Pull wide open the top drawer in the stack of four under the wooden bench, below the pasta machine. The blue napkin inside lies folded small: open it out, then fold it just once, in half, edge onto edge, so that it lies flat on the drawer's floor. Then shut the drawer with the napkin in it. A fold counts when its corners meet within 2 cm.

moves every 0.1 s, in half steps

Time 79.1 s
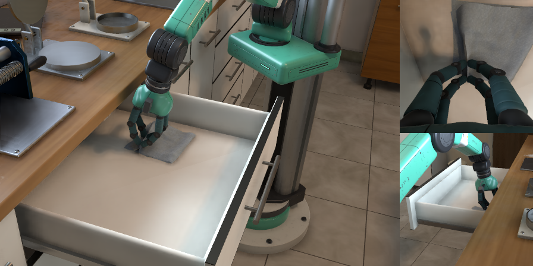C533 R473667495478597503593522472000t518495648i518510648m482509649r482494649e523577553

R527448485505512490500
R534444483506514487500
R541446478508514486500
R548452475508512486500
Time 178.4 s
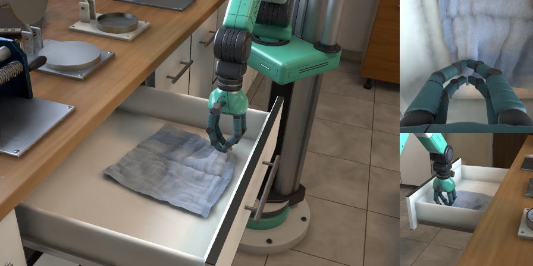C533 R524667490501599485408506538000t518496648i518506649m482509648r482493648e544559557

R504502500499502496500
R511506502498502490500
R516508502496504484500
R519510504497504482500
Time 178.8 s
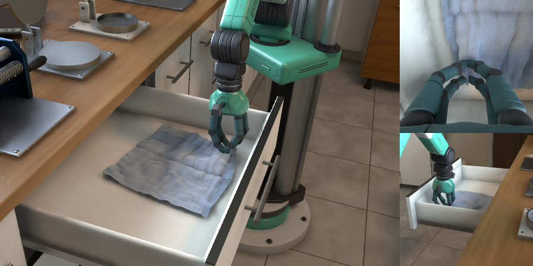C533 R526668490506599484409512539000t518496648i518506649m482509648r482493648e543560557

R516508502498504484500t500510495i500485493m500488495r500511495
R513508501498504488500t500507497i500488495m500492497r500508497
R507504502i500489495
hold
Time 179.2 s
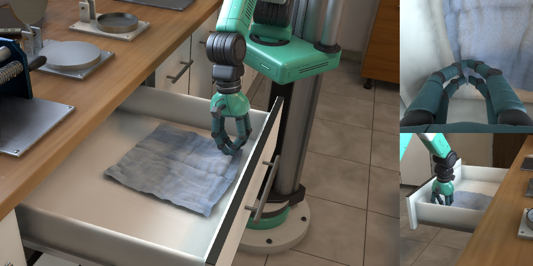C533 R529669491513597482411520541000t518495648i518506649m482509648r482493648e541560557

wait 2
Rr500507497
Rt500503497i500494496m500496497r500503497
Rt500494498i500503497m500503498r500496498
Rt500489499i500509498m500507499r500491499
Ri500510499m500508500r500490500
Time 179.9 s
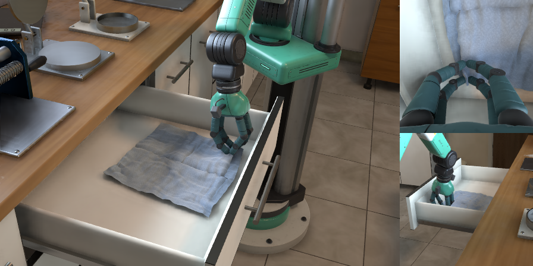C533 R529669491513597482411520541003t518490646i518509646m482511646r482490646e541560557

Rt500493500i500508500r500493501
hold
hold
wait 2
R500496500
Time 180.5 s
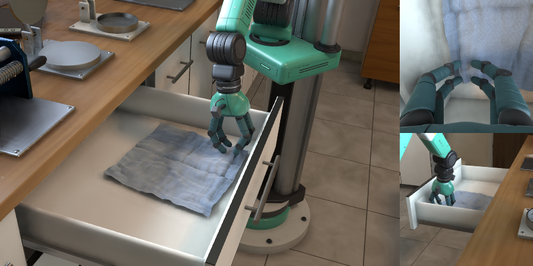C533 R529669491513597482411520541017t518483646i518517646m482517647r482483647e541560557

R497480499500494500500
R495460498500488500500
R493448498501484502500
R495452498501486502500
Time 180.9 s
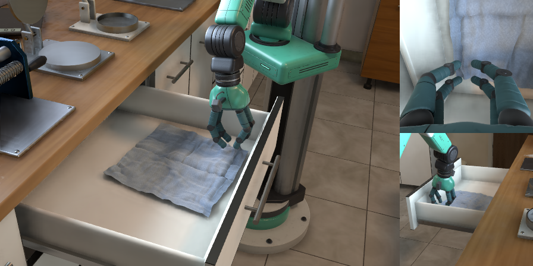C533 R529663491514598483408519535017t518483646i518517646m482517647r482483647e542558559

R497470499
R497488499500496500500
hold
hold
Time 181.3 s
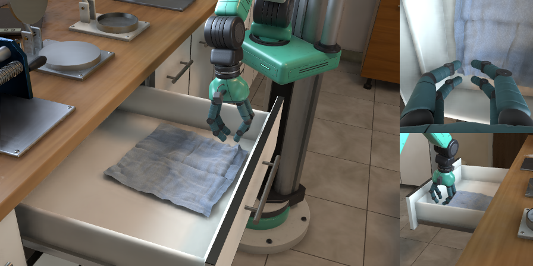C533 R528659490514598484407519531017t518483646i518517646m482517647r482483647e542557560

hold
R493500503501486502500t500497500i500503500m500503500r500497500
R486498508502470506500
R475496514502452510500i500503500m500503500
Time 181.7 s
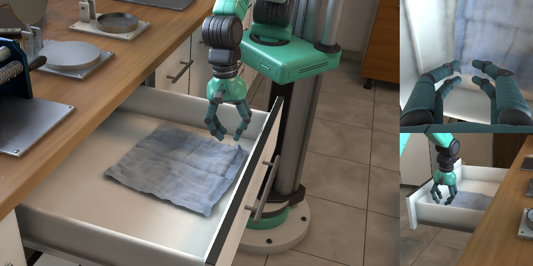C533 R527659491514598486404517523021t518481647i518518646m482518647r482482647e541557560

R470496516501440513500
R465498520501432514500r500499500
R464500518503428514500
R466502517503428514500
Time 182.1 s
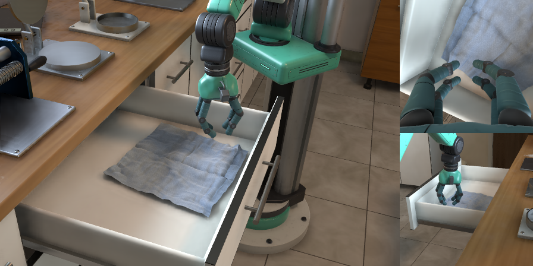C533 R519658495510599493404508475024t518480647i518520646m482520647r482480647e539558560

R470504516502428512500
R472508517502428512500
R474508516502428512500
R474510516504430509500
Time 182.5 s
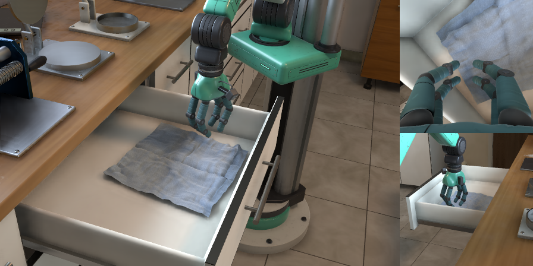C533 R514660499504600498426502433024t518480647i518520646m482520647r482480647e538559560

R475510514504436509500
R480508510503448507500
R486506508500462506500
R491502505501480502500
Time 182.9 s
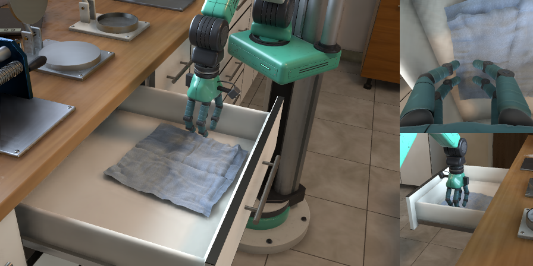C533 R510661501500600500452500412024t518480647i518520646m482520647r482480647e537559559

hold
R500500500500500500500
hold
hold
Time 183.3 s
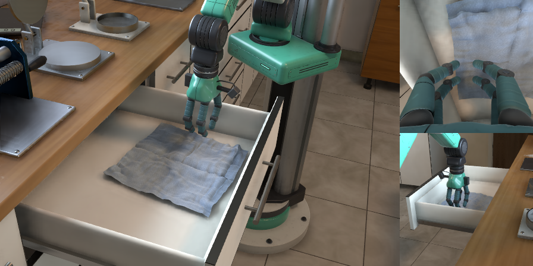C533 R510661501500600500453500412024t518480647i518520646m482520647r482480647e537559560

R498520501500498500500
R496538501500496500500
R495550504
R495546504500498500500
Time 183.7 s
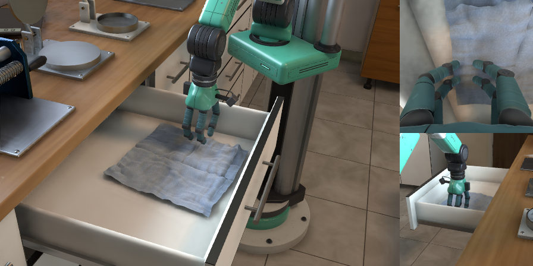C533 R509668501500600500454500411024t518480647i518520646m482520647r482480647e536562558

R496536501500498500500
R497526499
R499514498
hold
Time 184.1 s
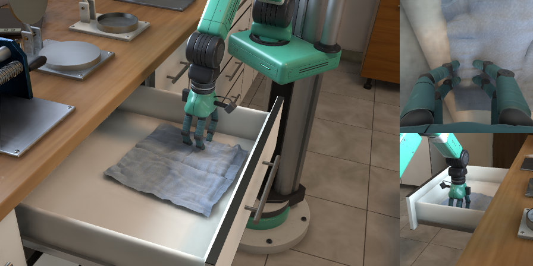C533 R509672501500600500455500411023t518480646i518520646m482520646r482480646e535564556

hold
Rt500505500i500496500m500495500r500505500
hold
Ri500496500
Rt500504500i500496500m500495500r500504500
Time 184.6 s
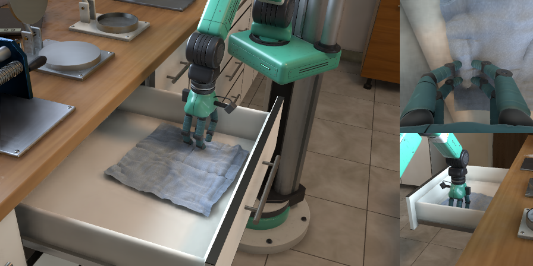C533 R509672501500600500455500411016t518485646i518517646m482516646r482484646e535564556

Rt500504500i500496500m500496500r500504500
Rt500504500i500496500m500496500r500504500
Rt500504500i500496500m500496500r500504500
Rt500504500i500496500m500496500r500504500
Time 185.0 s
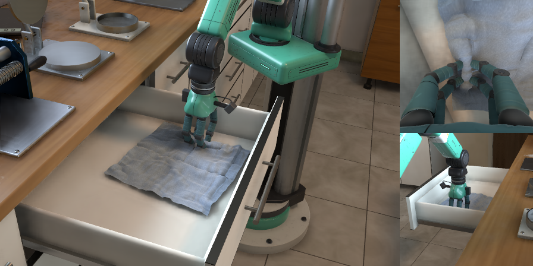C533 R509672501500600500455500411006t518490646i518512646m482511646r482489646e535564556

Ri500496500m500496500
Rt500504500i500496500m500495500r500505500
Rt500504500i500496500m500497500
Rt500504500i500495500m500499499r500501499
Rt500505500i500494500r500500499
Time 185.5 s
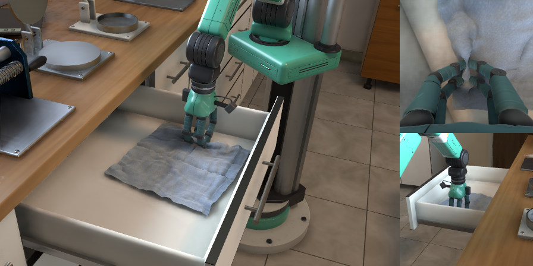C533 R509672501500600500455500411000t518494647i518509647m482511647r482489647e535564556

Rt500504499i500493499m500499499
Rt500504498i500494497m500493498r500507498
Rt500508496i500488494m500488496r500513496
Rt500509496i500487494m500488496
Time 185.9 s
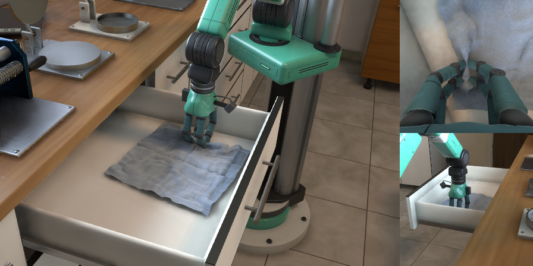C533 R509672501500600500455500411000t518494647i518509647m482508646r482492646e534564556

Rr500510496
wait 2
R500488500
R499472498
R498460494
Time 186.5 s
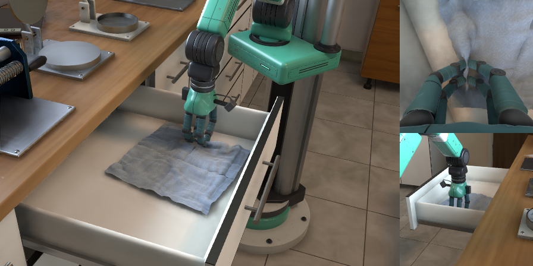C533 R509671501500600500455500411000t518494647i518509647m482508646r482492646e535563557

R498460494
R499474496
hold
hold
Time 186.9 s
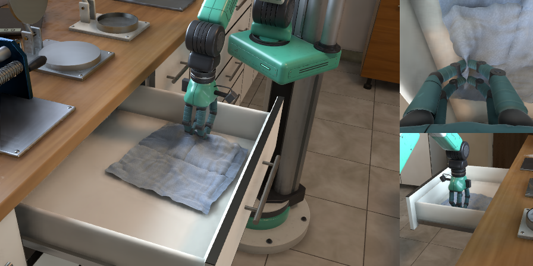C533 R508664500500600500455500411000t518494647i518509647m482508646r482492646e536561558

hold
R495482487
R489462472500502500500
R481446458
